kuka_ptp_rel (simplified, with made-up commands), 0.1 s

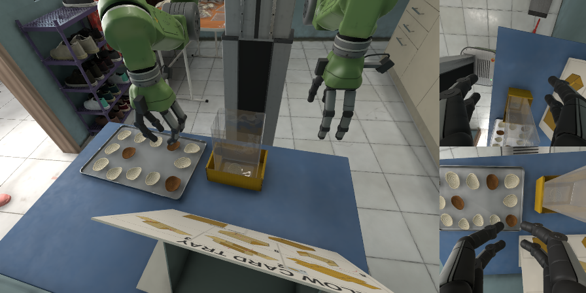R joints -7 -12 54 72 117 152 36, 473 -144 189, -1 1 -100, 2 100 1, 27, tips 19 -22 147, 18 21 146, -18 21 147, -18 -21 146. L joints 6 -47 74 89 114 155 -63, 356 227 217, 1 0 -100, 99 15 0, 120, tips 19 68 146, 18 -68 147, -18 -68 147, -18 68 146. Torso joints 809. Base. Camera 814 107 555, -65 -21 -73, -26 97 -5

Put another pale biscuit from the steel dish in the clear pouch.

R: PTP_REL {A1 0.09, A2 0.13, A3 -0.31, A4 0.05, A5 0.26, A6 -0.33, A7 0.18}
R: GRIP(27.0)
L: PTP_REL {A1 0.04, A2 -0.08, A3 0.02, A4 0.07, A5 0.01, A6 0.00, A7 -0.03}
L: GRIP(120.2)
